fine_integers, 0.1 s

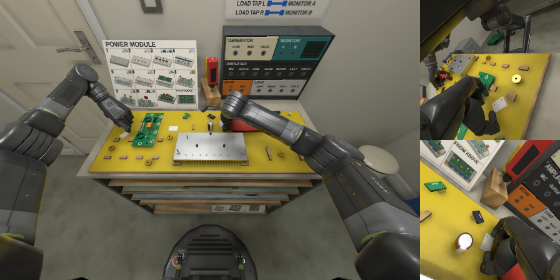R 600 -65 8, 0 -1 -100, 100 -3 0, 22, tips 17 21 107, 17 71 107, 6 44 72, -10 40 64, -21 39 57. L 542 369 37, 0 0 -100, 56 83 0, 22, tips 16 -21 106, 17 -73 108, 6 -43 74, -10 -40 66, -21 -39 60. Base. Head 0 45. Camera 137 1 487, 61 0 -79, 0 -100 0
60021,-6465,796,22515,21832,-47,2160,1666,2078,10650,1681,7105,10737,610,4370,7199,-986,4005,6381,-2119,3920,5747,54184,36894,3666,9124,30033,-29,2177,1647,-2114,10594,1664,-7254,10761,606,-4329,7404,-983,-4020,6613,-2120,-3897,5985,0,0,0,2,7854

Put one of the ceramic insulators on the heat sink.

60037,-6463,790,22515,21831,-48,682,1652,2762,10439,1779,6398,10530,610,4370,6907,-986,4004,6091,-2045,4019,5518,54190,36910,3676,9124,30035,-28,2184,1632,-2062,10616,1637,-7249,10761,607,-4331,7446,-989,-4054,6601,-2092,-3902,5997,5,-12,0,-5,7851
